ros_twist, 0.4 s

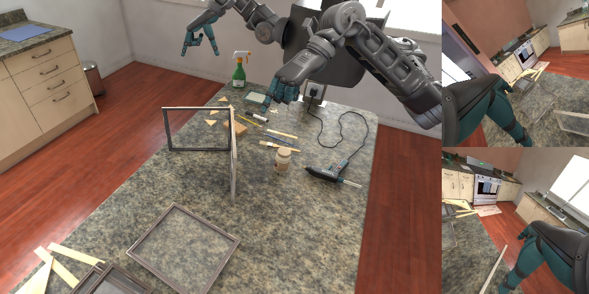R 426 -328 449, 11 9 -99, 60 -80 0, 72, tips 15 -12 123, 16 105 124, 6 44 75, -10 40 67. L 584 44 461, 6 -12 -99, -95 31 -10, 72, tips 15 12 123, 16 -105 124, 6 -44 75, -10 -41 66. Base. Camera 1149 240 834, -62 -41 -67, -55 83 0

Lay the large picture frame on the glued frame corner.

right_twist: {linear: {x: 0.000, y: 0.000, z: 0.000}, angular: {x: 0.00, y: 0.00, z: 0.00}}
right_gripper: {position: 0.072}
right_thumb: {thumb_x: 0.000, thumb_y: 0.000, thumb_z: 0.000}
right_index: {index_x: 0.000, index_y: 0.000, index_z: 0.000}
right_middle: {middle_x: 0.000, middle_y: 0.000, middle_z: 0.000}
right_ring: {ring_x: 0.000, ring_y: 0.000, ring_z: 0.000}
left_twist: {linear: {x: 0.000, y: 0.000, z: 0.000}, angular: {x: 0.00, y: 0.00, z: 0.00}}
left_gripper: {position: 0.072}
left_thumb: {thumb_x: 0.000, thumb_y: 0.000, thumb_z: 0.000}
left_index: {index_x: 0.000, index_y: 0.000, index_z: 0.000}
left_middle: {middle_x: 0.000, middle_y: 0.000, middle_z: 0.000}
left_ring: {ring_x: 0.000, ring_y: 0.000, ring_z: 0.000}
cmd_vel: {linear: {x: 0.299, y: 0.031}, angular: {z: -0.210}}
